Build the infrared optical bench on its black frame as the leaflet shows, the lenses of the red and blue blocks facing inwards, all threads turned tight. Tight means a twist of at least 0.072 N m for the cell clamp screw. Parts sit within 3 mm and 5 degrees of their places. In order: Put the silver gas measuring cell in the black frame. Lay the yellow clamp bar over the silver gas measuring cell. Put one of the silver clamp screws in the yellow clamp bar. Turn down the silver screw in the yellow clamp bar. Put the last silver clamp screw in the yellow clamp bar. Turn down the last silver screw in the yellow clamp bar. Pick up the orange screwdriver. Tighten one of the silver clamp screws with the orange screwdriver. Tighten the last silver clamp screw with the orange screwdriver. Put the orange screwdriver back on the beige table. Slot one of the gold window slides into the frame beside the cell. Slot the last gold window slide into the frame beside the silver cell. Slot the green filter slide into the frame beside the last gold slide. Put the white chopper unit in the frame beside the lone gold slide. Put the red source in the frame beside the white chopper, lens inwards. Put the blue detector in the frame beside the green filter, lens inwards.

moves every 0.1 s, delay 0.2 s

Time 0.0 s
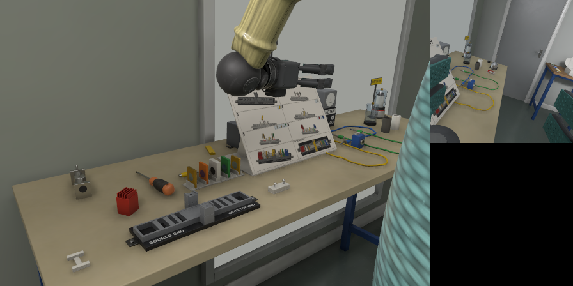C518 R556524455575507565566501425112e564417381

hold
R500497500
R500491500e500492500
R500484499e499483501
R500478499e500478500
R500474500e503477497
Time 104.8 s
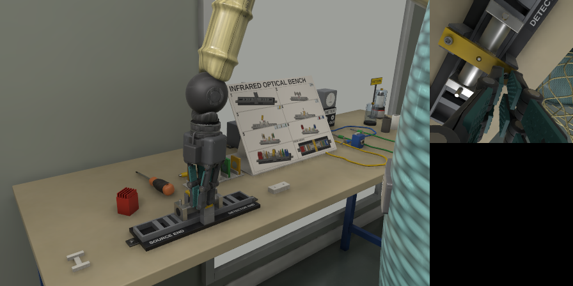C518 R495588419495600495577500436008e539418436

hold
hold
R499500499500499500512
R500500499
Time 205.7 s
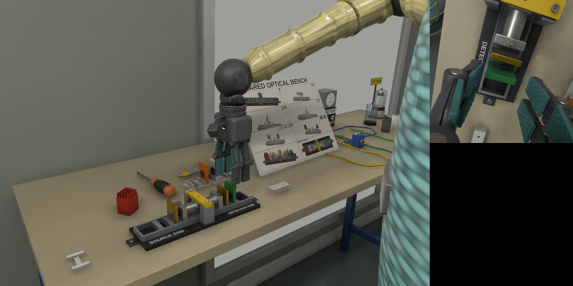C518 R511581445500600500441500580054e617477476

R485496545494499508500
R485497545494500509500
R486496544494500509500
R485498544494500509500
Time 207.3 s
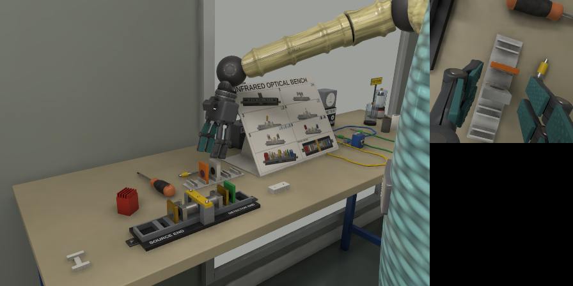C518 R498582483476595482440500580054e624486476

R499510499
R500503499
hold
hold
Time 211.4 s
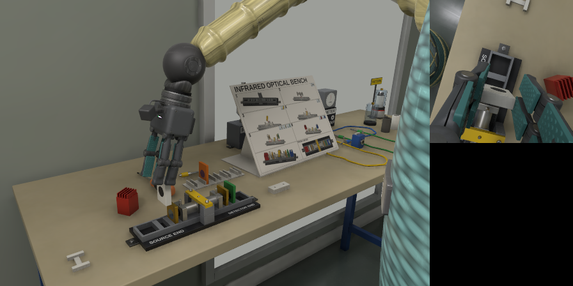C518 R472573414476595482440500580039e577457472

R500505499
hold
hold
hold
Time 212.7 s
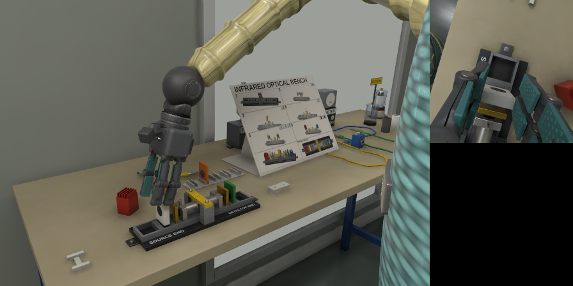C518 R471582413475595482441500581039e572460473

R500506500
R500507500
R500507499
R500506499
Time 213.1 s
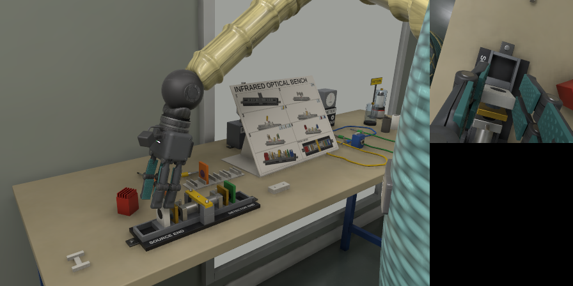C518 R471584414476595482441500581039e571461473

hold
hold
hold
R500501500500500500515
hold
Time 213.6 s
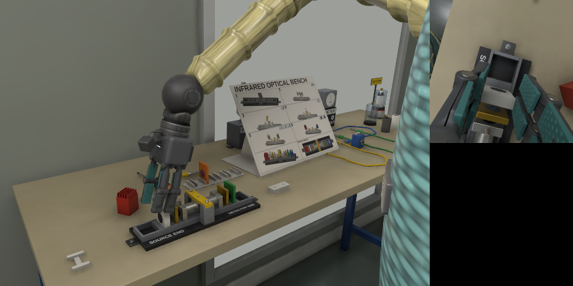C518 R471586413476595482441500581039e570462473

hold
hold
R499490500500499500500
R498474501501497500500
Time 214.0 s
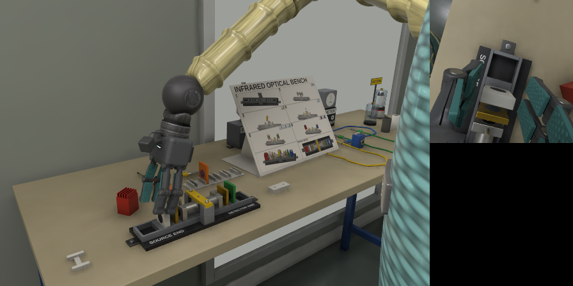C518 R471587414476595482441500581054e570462473

R494470504505486501500
R488482510509471502500
R483495515512461501500
R482502517513457500500
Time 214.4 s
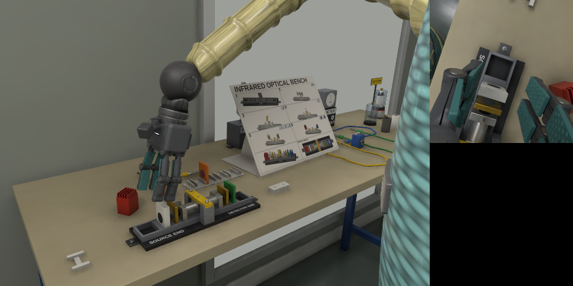C518 R470578415477596483433497574054e573458472

R482502517512457500500
R483501517511457500500
R483501516510456500500
R483502516509456499500
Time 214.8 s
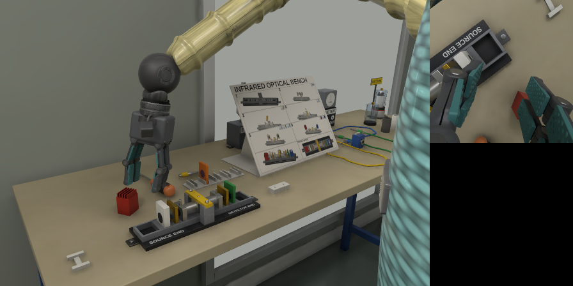C518 R462578422485598488403487520054e565459471

R482503517508456498500
R483503517507456497500
R483502517507456497500
R483503516506456497500
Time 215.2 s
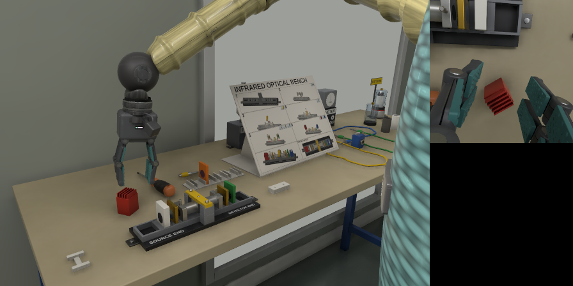C518 R455579429492599494412490454054e557461470

R486510513504464497500
R491521508503478498500
R496520504502489499500
R499510501
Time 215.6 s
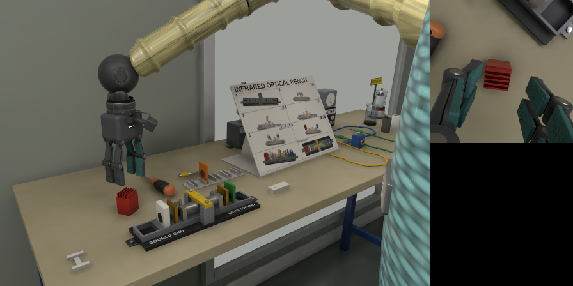C518 R447581436499600499455499411054e548465468

hold
hold
hold
hold
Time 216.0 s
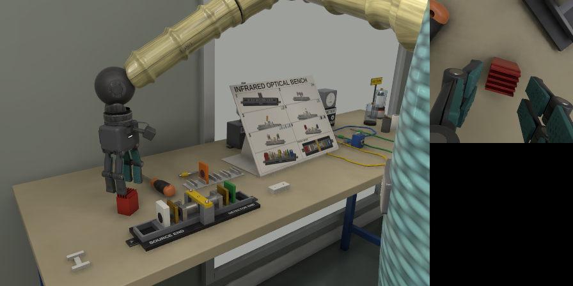C518 R446587437500600501464501407054e545468467

R501508499
R501516499
R501517499
R501513500
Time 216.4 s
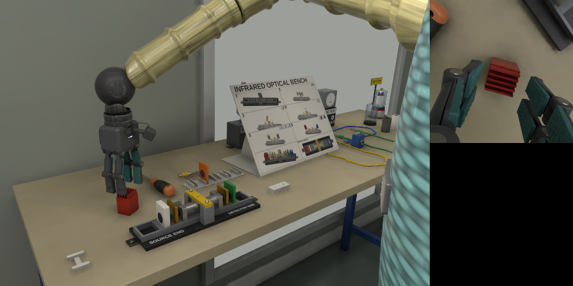C518 R446588437500600501464501407054e545468468

R501510500500499500500
R501506499
R500502499
hold
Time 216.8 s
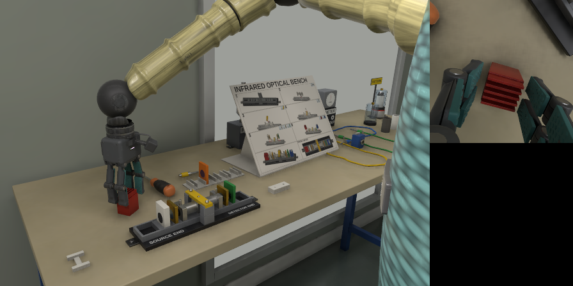C518 R447594437501600500464501407054e543472468

R500499499500500500477
hold
hold
hold
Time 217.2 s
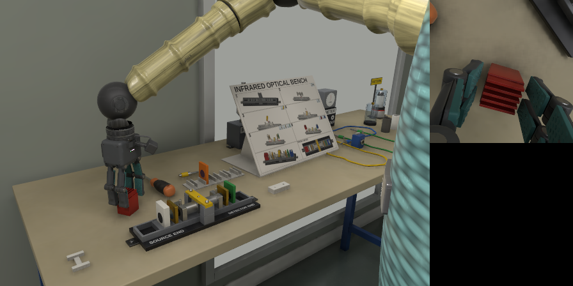C518 R447595437500600500465501406051e543472468

hold
hold
R500483500
R500466499500501501500
R502454496500506500500
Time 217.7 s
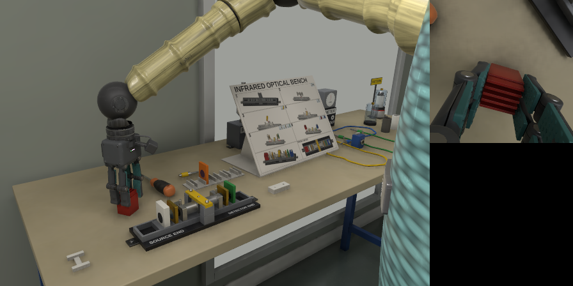C518 R447594437501600500465501406039e543472468

R504451492500514500500
R506459487500526500500
R510473482500537500500
R512486480500542500500
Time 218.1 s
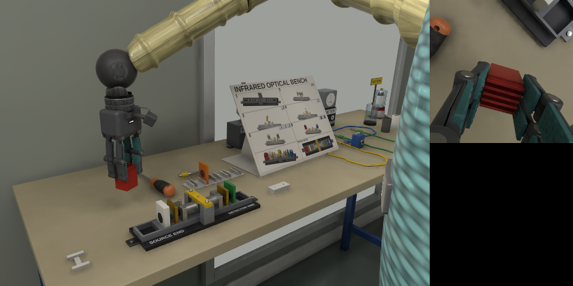C518 R448575435499600500451500413039e549463468

R512495480500542500500
R512499480499542500500
R512499480499543500500
R512500480500543500500
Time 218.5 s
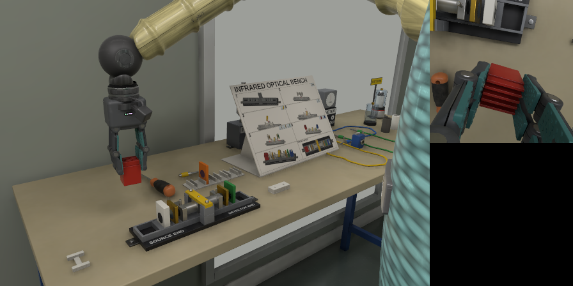C518 R454570427499600501409500458039e552455465

R512499480500542500500
R512499480500542500500e495482490
R512499480500543500500e493480488
R512502480499542500500e492483488
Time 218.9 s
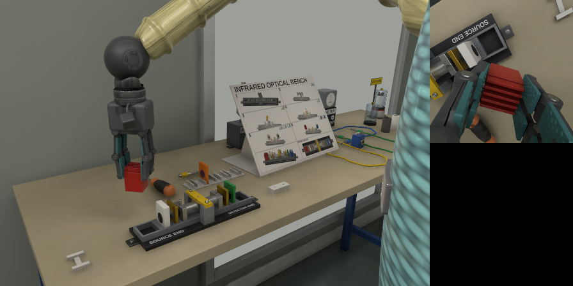C518 R459570418500600500402499522039e551448462

R511508481499540500500e490487488
R509523486500529500500e483498491
R505535492500518500500
R502536497500508500500
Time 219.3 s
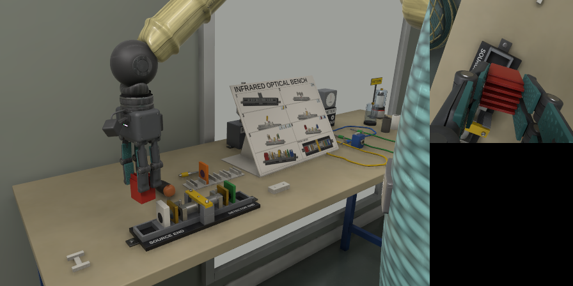C518 R464573410500600500432500574039e547441457

R500528499
R501514499
hold
hold
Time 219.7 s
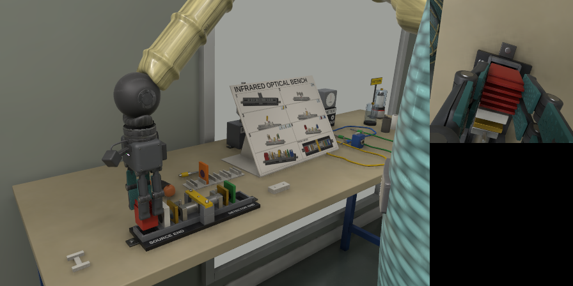C518 R465587409500600500441500580039e538445455

hold
R499501501
R500503501
R500504500
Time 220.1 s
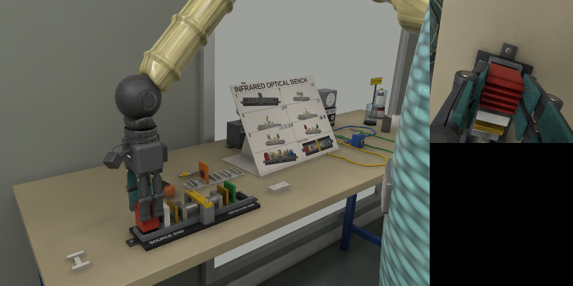C518 R465587409500600500440500580039e538446455

R500504499
R500505499
R500506500
R500507500
